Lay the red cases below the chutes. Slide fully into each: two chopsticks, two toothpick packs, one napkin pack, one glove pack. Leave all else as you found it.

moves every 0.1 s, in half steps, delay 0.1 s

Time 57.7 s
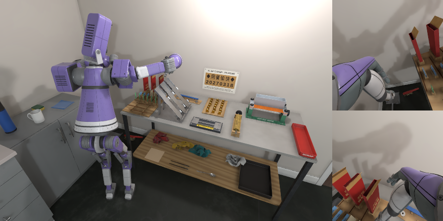C532 R501650655449585508532510594095t515492624i523602626m506602625r490540566e503595556 L396651642500600500496500400012t515473625i516436626m506456574r490460566e320613614

R482548522504512520500 Lt500495499i500504499m500501500
R488526508 Lt501483495i502514495m500500498r500500498
R496510502 Lt500499500i499500500m500499500r500501500
R498500500500502500500 Lt501492498i501506498m500500499r500500499
Lt499507502i498491503m500500501r500500501
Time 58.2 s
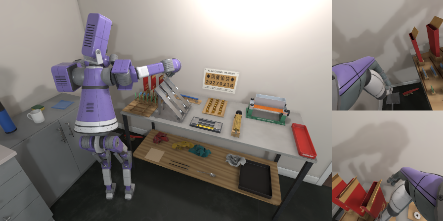C532 R498660662438577515539514591095t515492624i523602626m506602625r490540566e501600563 L396651642500600500496500400000t516461622i517448623m506457573r490460565e320613614

R500500500 Li499492502m500500501r500500501
R498504500
R488518506500500502500
R476534512498500502500
R466548516496500502500
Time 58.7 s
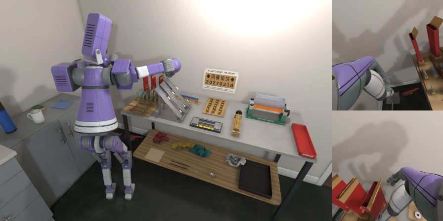C532 R497662662438577515540514591095t515492624i523602626m506602625r490540566e501600564 L396651642500600500496500400005t515468624i516439625m506456574r490460566e320613614

R460554520496500502500
R464550516
R474536512498500502500t500504501i500499500m500496501
R486520506t500510501i500494500m500491501
R496508502t500513500i500490500m500488500
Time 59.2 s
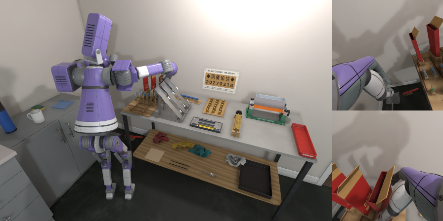C532 R488673666437576513539517590095t515492624i523602626m506602625r490540566e497604571 L396651642500600500496500400005t515468624i516439625m506456574r490460566e320613614

Rt500510500i500490500m500490500
Rt500497500i500501500m500500499
Rt500501501m500498500r500500499
R500500500t500506501i500501500m500497500r500500497
Rt500508501m500497500
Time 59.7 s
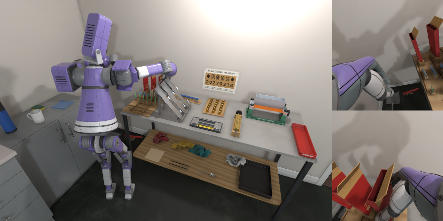C532 R487675667436576512539518590080t515499625i523595626m506593625r490540566e497605571 L396651642500600500496500400005t515468624i516439625m506456574r490460566e320613614

R500498500i500498500m500496500r500500497
R500482498508500496500i500498500m500495500r500500497
R498460498518500492500m500494500
R498440496522500490500r500500497
R502428494520500490500
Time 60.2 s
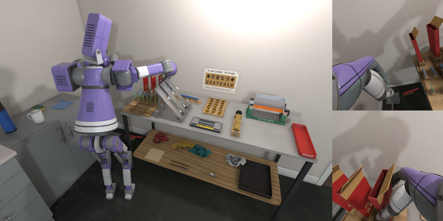C532 R487671667439577517539511591074t515503625i523593626m506593625r490540561e499603568 L396651642500600500496500400005t515468624i516439625m506456574r490460566e320613614

R518432488508500486500t501505500r500501497
R540438478496500480500
R568454462486500468500t500505500i500499500r500501498
R588470450480500458500i500498500r500501498e498450474
R596476446480500454500t499505500m500495500r500501499e496452476
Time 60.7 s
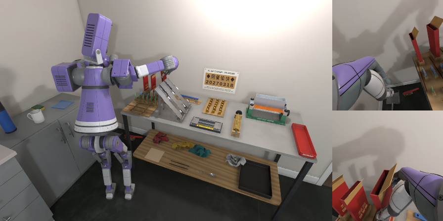C532 R496655661454586521540500592073t516504625i523592626m506592625r490541557e502592558 L396651642500600500496500400005t515468624i516439625m506456574r490460566e320613614

R596478442478500454500r500501499e496458474
R584486430480500458500
R570492416482498462500t500507500i500498500
R546502406486500472500e508486432
R520510406490500482500e500476428
